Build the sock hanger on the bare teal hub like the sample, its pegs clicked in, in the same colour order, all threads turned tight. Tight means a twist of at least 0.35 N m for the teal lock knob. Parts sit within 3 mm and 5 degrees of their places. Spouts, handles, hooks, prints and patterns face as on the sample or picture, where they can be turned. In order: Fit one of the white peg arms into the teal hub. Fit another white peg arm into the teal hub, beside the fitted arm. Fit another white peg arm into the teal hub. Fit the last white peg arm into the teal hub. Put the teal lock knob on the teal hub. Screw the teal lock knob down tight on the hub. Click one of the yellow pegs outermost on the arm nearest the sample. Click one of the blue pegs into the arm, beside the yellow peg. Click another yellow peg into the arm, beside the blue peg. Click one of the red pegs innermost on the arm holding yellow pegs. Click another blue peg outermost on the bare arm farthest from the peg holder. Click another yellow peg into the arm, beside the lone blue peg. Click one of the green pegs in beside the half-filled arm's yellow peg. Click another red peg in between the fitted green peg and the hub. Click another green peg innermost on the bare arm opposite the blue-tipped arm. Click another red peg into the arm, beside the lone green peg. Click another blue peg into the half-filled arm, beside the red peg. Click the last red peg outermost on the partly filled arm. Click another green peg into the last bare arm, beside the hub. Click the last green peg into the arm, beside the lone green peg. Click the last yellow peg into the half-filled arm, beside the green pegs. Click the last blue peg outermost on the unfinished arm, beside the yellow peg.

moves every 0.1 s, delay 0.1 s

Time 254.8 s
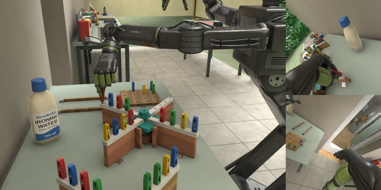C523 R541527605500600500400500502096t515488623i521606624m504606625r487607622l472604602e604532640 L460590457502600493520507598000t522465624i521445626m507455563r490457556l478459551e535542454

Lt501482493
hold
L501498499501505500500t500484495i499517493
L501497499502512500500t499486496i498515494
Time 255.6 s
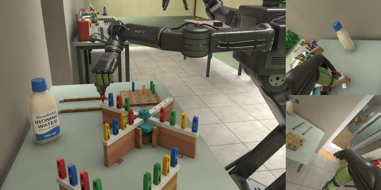C523 R541527604500600500400500502096t515488623i521606624m504606625r487607622l472604602e604532640 L460588457500600498546502589000t520465624i516444626m507455563r490457556l478459551e537541438

L501497499502513500500
Lt499490497i502510496
L501499500501501500500
hold
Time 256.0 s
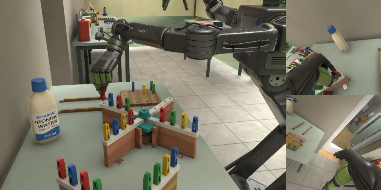C523 R541527605500600500400500502096t515488623i521606624m504606625r487607622l472604602e604532640 L459588457500600500557500582000t519465624i516444625m507455563r490457556l478459551e538542433

Lt499490497
L501500499498508500500
L501501500496520499500
L501502499496519498500i501510497
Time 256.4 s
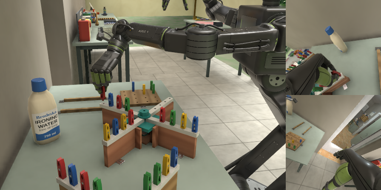C523 R541527605500600500400500502096t515488623i521606624m504606625r487607622l472604602e604532640 L459588457501600497568502573000t518465624i516444625m507455563r490457556l478459551e538542430

L502502498498509499500
L502503498
L501503498
L501504498
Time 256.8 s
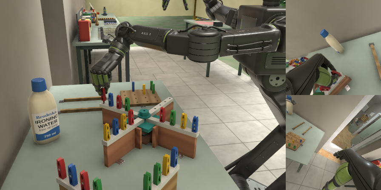C523 R541527605500600500400500502096t515488623i521606624m504606625r487607622l472604602e604532640 L460590457502600495574502568000t518465624i516444626m507455563r490457556l478459551e539543428

L502505498
L502504499t499490497
hold
hold
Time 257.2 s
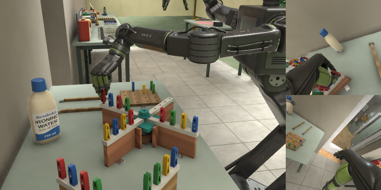C523 R541527605500600500400500502096t515488623i521606624m504606625r487607622l472604602e604532640 L460591457501600495573503568000t517465624i516444626m507455563r490457556l478459551e539543428

L501503499500499500500
L502505499500493500500t500486495i503515494e497498508
L503506499500488499500t500484495i503517493
L502505499500491499500
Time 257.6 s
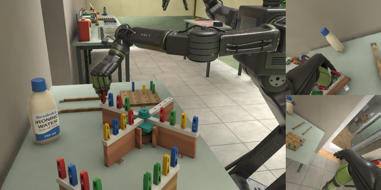C523 R541527605500600500400500502096t515488623i521606624m504606625r487607622l472604602e604533640 L460592457501600495567503574000t516464624i516444625m507455563r490457556l478459551e538543431

L502505499500496500500t501484494i503517493
Lt501483494
hold
L501505498500499499500
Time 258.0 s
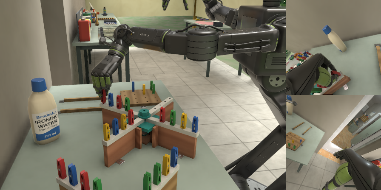C523 R541527605500600500400500502096t515488623i521606624m504606625r487607622l472604602e603533640 L460592457501600495564503576000t516465624i518445625m507455563r490457556l478459551e538543432

L501508498500493499500
L502511498500487499500
L503514499500490499500
L503516499
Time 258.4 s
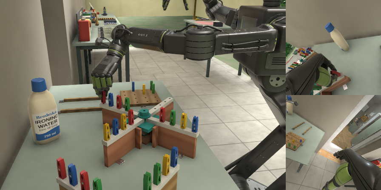C523 R541527605500600500400500502096t515488623i521606624m504606625r487607622l472604602e603533640 L460593457501600495554503584000t514464624i518445625m507455563r490457556l478459551e537543437

hold
hold
L503512498
hold
L503511498
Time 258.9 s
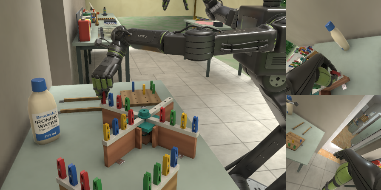C523 R541527605500600500400500502096t515488623i521606624m504606625r487607622l472604602e603533640 L460593457501600495554504584000t514464624i518445625m507455563r490457556l478459551e537544437

L502507498
L502503498t502488496i501513495
L501501498t501496499i500504499
L501498499t500501500i500499500
L501497499t500502500i500497500
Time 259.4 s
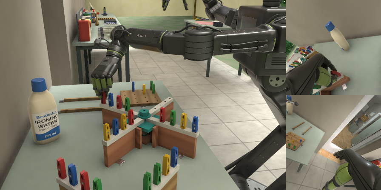C523 R541527605500600500400500502096t515488623i521606624m504606625r487607622l472604602e603533640 L459593456502600495554503584001t514466624i518444626m507455563r490457556l478459551e537543437

L501497499t500499500i500500499
Lt500501500i500498500
Lt500507500i499492500m500501502r500501502l500501502
Lt501508500i498491500m500501506r500502504
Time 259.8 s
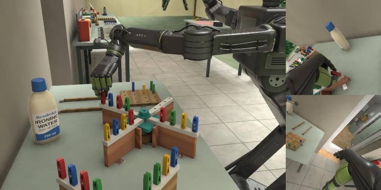C523 R541527605500600500400500502096t515488623i521606624m504606625r487607622l472604602e604533640 L459592456503600495554503584004t514467624i518442625m507455563r490457556l478459551e537543437

Lt501504500m500502507r500503505l500502505
Li498498500m499500506r500501506l500501503
Lm499500505
Lm500500502r500500504l501500502
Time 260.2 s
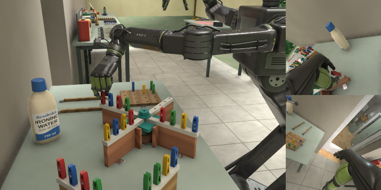C523 R541527605500600500400500502096t515488623i521606624m504606625r487607622l472604602e604533640 L459592456503600495554503584013t515473624i515433625m506457571r490460562l478461556e537543437

Lm500500502
Lm500499502
Lr500500501l500500502
L501499499501501500500t500499500i500501500
L501498499503506501500t501495499i501505499m500500499r500500499l500500501
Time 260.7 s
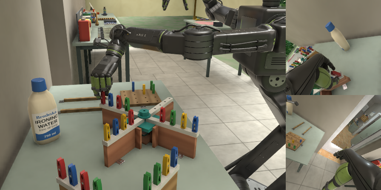C523 R541527605500600500400500502096t515488623i521606624m504606625r487607622l472604602e604533640 L459592456503600495554503584013t515473624i515434625m506456574r490460566l479461558e537543437

L501498498505511503500t501500500i500501500m500501500r499500500l500500501
L501498497503514502500t500496499i500504499m500500499r500500499l501500500
L501498498501513501500t500499500i500501500m500500501r500500501l500500501
L501499500501508500500t500497500i500502500m500499500r501500500l501500500
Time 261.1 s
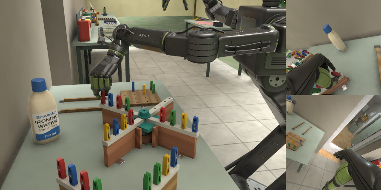C523 R541527604500600500400500502096t515488623i521606624m504606625r487607622l472604602e604533640 L459592456500600499567500574008t515470624i516437625m506457573r490460565l479461559e539544428

Lt501494499i501506499m500500498r500500498l500500498
L501499499t500499500i500501500m500500501r499500500l500501500
Lt500495499i500505499m500500499r500500499l500500499
Lt501492498i501508498m500500497r500500497l501500497
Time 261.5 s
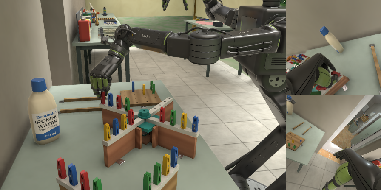C523 R541527605500600500400500502096t515488623i521606624m504606625r487607622l472604602e604533640 L459592457500600500571500571003t516466623i516440625m506457573r490460565l479461559e539544428

Lt501490497i502510497r500500497l501499497
Lt500490497m500500497r500500497l501499497
Lm500500497r500500497l500500498
L502501499500495500500i501509497m500500497l500500498
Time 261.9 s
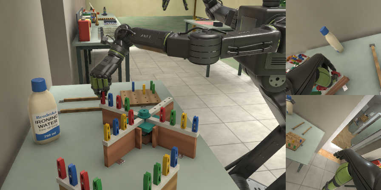C523 R541527605500600500400500502096t515488623i521606624m504606625r487607622l472604602e604533640 L459592456500600500571500571000t516464623i517443624m506456569r490460561l479460555e539544427

L502502499500490500500t501490497m500500497r500499497l500500498
L502502499500487500500m500500497l500499498
L502502499500487500500
L502502498500487500500m500500497r500499498l500499498
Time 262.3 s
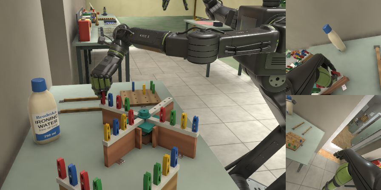C523 R541527605500600500400500502096t515488623i521606624m504606625r487607622l472604602e604533640 L459592457500600500561500579000t515464623i517443624m506456566r490459558l479460553e538544431

L502502498500488500500
L502502498500492499500
Lm500499499r499499499l500499500
hold
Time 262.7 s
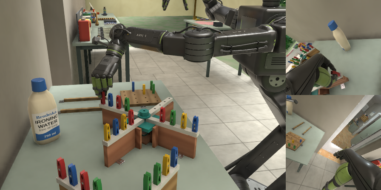C523 R541527605500600500400500502096t515488623i521606624m504606625r487607622l472604602e604533640 L459592457500600500548500588000t514464623i517443624m507456563r490458556l478459551e537544437

L502502498500500500500
Lt504490497r500499500
L502502498500499500500
L502502499500494500500
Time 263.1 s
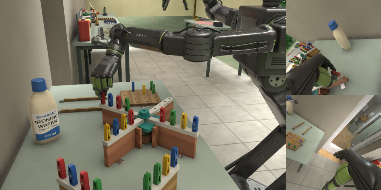C523 R541527605500600500400500502096t515488623i521606624m504606625r487607622l472604602e604533640 L459592456500600500547500588000t514464623i517443624m507455563r490457556l478458551e537544437

L502502499500489499500
L502502499500492499500
Lt505490497
L502502498500499500500
